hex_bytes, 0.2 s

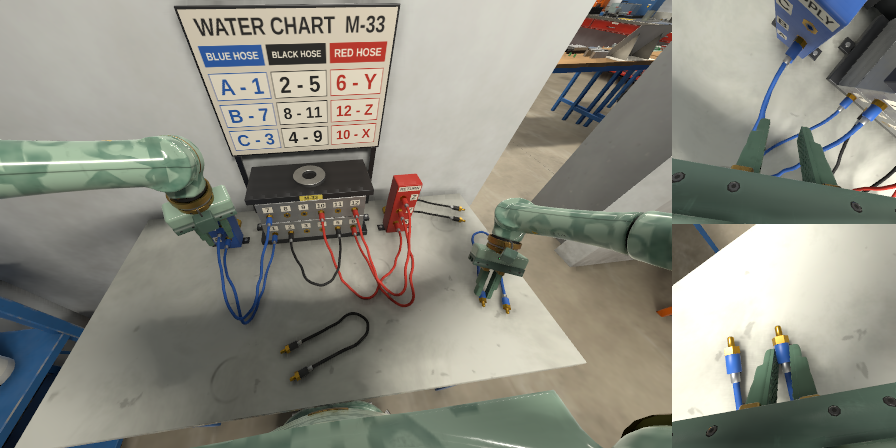R 391 564 263, -18 84 -52, -95 0 32, 14. L -265 398 319, -7 99 11, 85 0 53, 32. Base. Camera 579, 0 75 67, 100 0 0

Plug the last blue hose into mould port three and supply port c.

8218087AC7EF803828FFF800800800800800800B4D800800800
